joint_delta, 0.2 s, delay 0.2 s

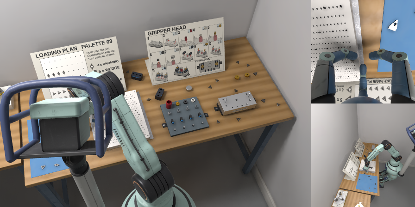R joints -21 32 103 -5 38 -29, 455 179 45, 1 0 -100, 60 80 0, 30, tips 0 -23 132, 20 12 133, -20 11 133. Torso joints 283. Base. Camera -429 115 1409, 53 -17 -83, -31 -95 -1

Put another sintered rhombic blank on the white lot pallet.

R373499522479489782501t500500500i500500500m500500500
